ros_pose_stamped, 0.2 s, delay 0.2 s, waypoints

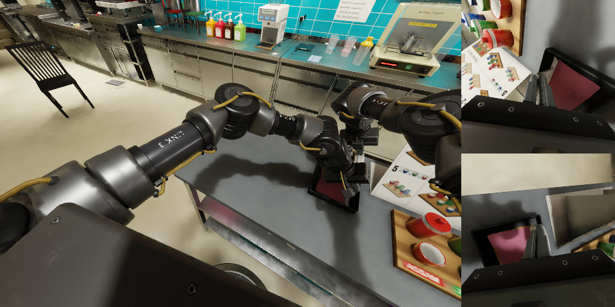R 712 -314 105, 17 -50 -85, -18 -86 47, 2. L 527 -275 102, 13 -66 -74, 16 75 -64, 8. Base. Head 20 49. Camera 124 26 593, 62 23 -75, 34 -94 0
right_pose: {position: {x: 0.7122, y: -0.3137, z: 0.1046}, orientation: {x: 0.959, y: -0.066, z: 0.109, w: 0.255}}
right_gripper: {position: 0.0019}
left_pose: {position: {x: 0.5268, y: -0.2750, z: 0.1018}, orientation: {x: 0.050, y: 0.932, z: -0.349, w: 0.091}}
left_gripper: {position: 0.0077}
base: {forward: 0.0000, left: 0.0000, turn_left: 0.000}
head: {pan: 0.349, tilt: 0.851}

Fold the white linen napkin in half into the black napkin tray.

right_pose: {position: {x: 0.7144, y: -0.3023, z: 0.0966}, orientation: {x: 0.963, y: -0.070, z: 0.112, w: 0.235}}
right_gripper: {position: 0.0013}
left_pose: {position: {x: 0.5290, y: -0.2636, z: 0.0958}, orientation: {x: 0.053, y: 0.938, z: -0.329, w: 0.090}}
left_gripper: {position: 0.0061}
base: {forward: 0.0003, left: 0.0000, turn_left: -0.001}
